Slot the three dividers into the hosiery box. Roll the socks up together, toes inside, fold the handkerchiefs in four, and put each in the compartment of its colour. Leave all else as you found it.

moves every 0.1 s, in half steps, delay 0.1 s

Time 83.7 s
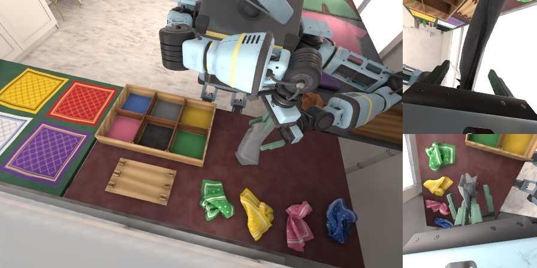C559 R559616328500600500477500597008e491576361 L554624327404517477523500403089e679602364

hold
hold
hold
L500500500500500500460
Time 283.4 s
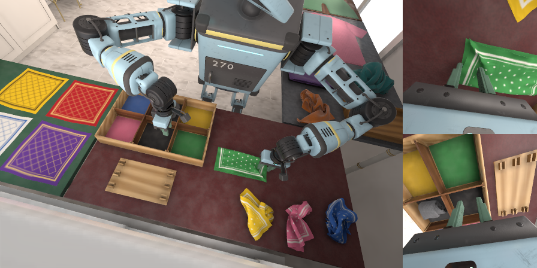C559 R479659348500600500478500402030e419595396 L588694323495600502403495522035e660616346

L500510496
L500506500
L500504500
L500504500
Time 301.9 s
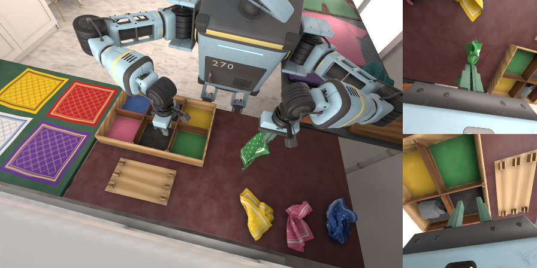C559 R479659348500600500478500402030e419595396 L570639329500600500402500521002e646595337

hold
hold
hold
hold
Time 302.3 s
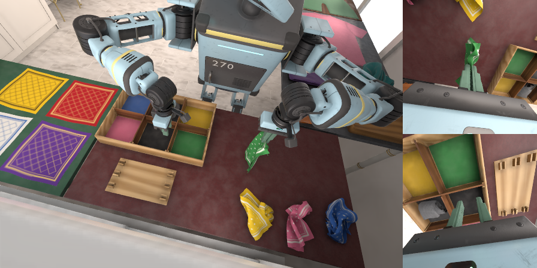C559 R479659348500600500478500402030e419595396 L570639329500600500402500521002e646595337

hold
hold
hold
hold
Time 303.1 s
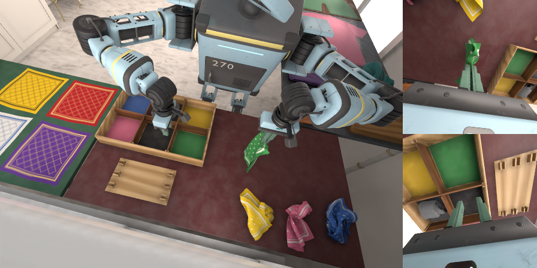C559 R479659348500600500478500402030e419595396 L570639329500600500402500521002e646595337

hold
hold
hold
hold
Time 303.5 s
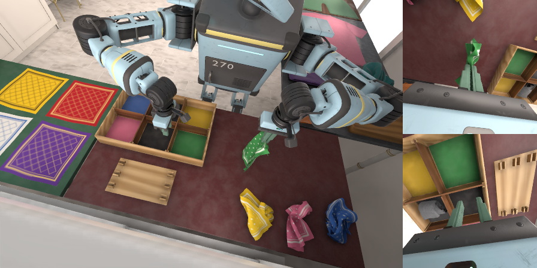C559 R479659348500600500478500402030e419595396 L570639329500600500402500521002e646595337

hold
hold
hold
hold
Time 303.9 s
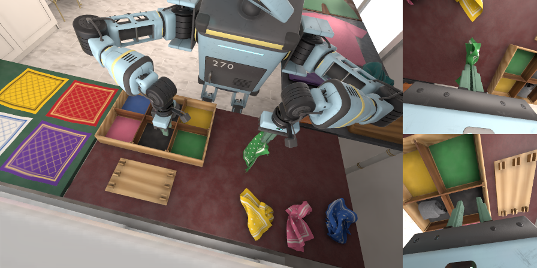C559 R479659348500600500478500402030e419595396 L570639329500600500402500521002e646595337

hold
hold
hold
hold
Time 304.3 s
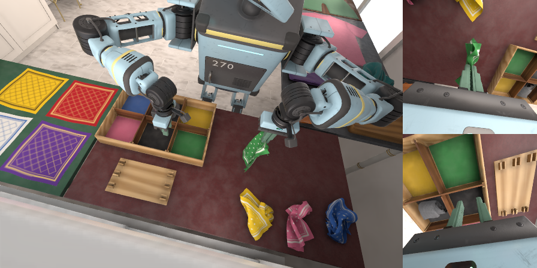C559 R479659348500600500478500402030e419595396 L570639329500600500402500521002e646595337

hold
L514496497
L531492493
L549488489
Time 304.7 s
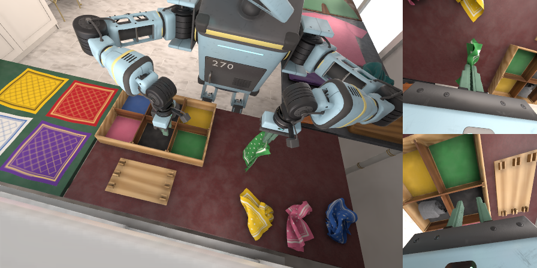C559 R479659348500600500478500402030e419595396 L572639329500600500402500521002e647595337

L561486485
L567486483
L568488483
L568496485e552498537
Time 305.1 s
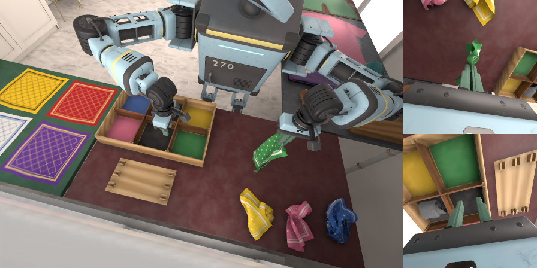C559 R479659348500600500478500402030e419595396 L585636326500600500402500521002e657595343

L568502485
L570504486
L565508486
L540524490
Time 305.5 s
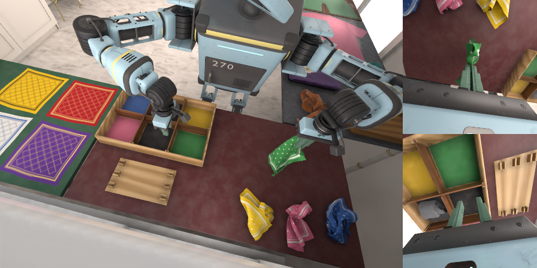C559 R479659348500600500478500402030e419595396 L600636323500600500402500521002e668596352

L510540497
L481552504
L465556508
L456552509
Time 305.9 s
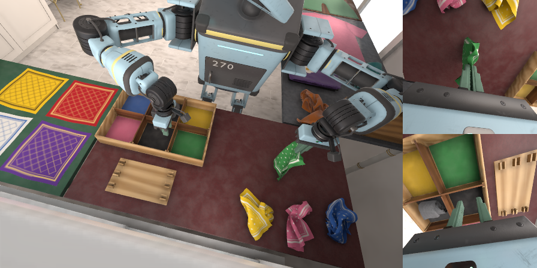C559 R479659348500600500478500402030e419595396 L600645322500600500402500521002e671600354

L453550510e471512474
L453550512
L451548511
L451550511
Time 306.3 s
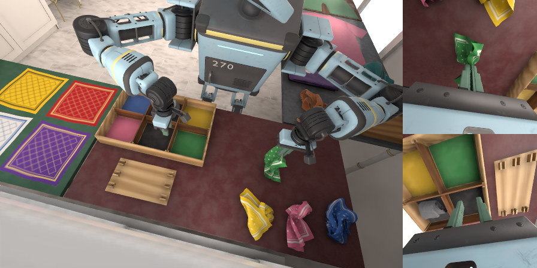C559 R479659348500600500478500402030e419595395 L590657325500600500402500521002e665603348

L451550511
L451546511
L448546512
L448546512
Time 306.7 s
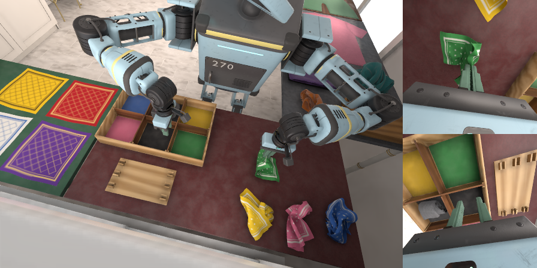C559 R479659348500600500478500402030e419595395 L579667327500600500402500521002e656608342

L451544511
L460534508e463514484
L471526508
L483512504
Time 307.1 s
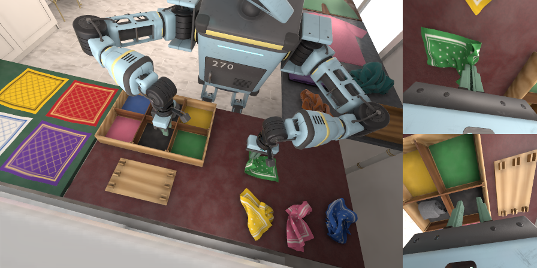C559 R479659348500600500478500402030e419595395 L569676329500600500402500521002e645614337

hold
L501500498
hold
hold
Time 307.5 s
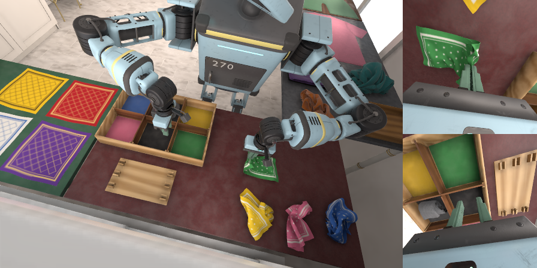C559 R479659348500600500478500402030e419595395 L568677329500600500402500521002e645614337

hold
L511500500
L521500495
L533500493500502500500
L541502492
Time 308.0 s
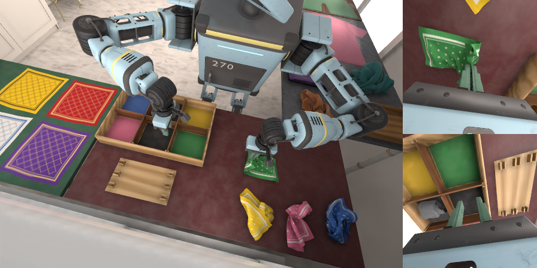C559 R479659348500600500478500402030e419595396 L571677329500600500402500521002e647614338

L544504491
L545508489501500498500
L544512491
L542518491
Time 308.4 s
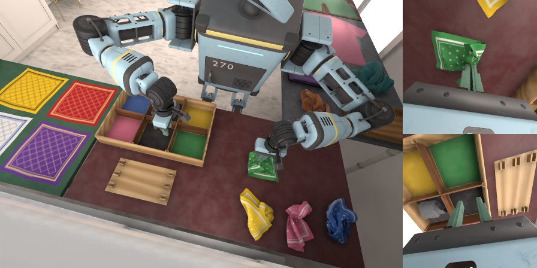C559 R479659348500600500478500402030e419595396 L580678327500600500402500522002e655614342

L540522492
L540524492
L537526493
L533530491
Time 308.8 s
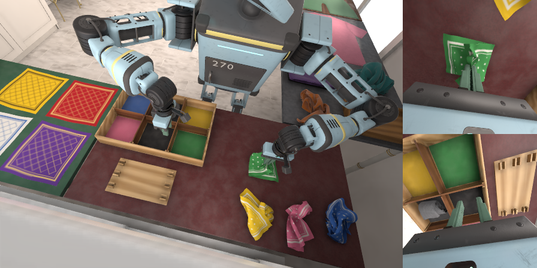C559 R479659348500600500478500402030e419595396 L588682325500600500402500522002e661615347

L531534493
L526534495e513502511
L521528495498500499500
L515518495
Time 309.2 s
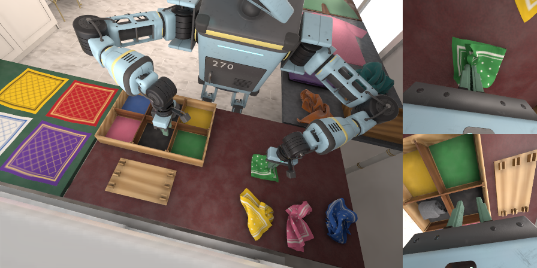C559 R479659348500600500478500402030e419595396 L595689324500600501402500522002e665616350

L509512499
hold
hold
hold
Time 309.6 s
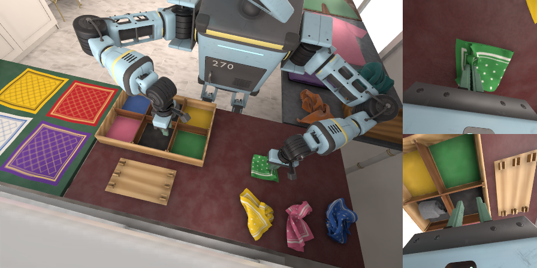C559 R479659348500600500478500402030e419595396 L597692323500600500402500522002e666616351

L502504501
L503512499
L504516500
L504514500502500501500
hold
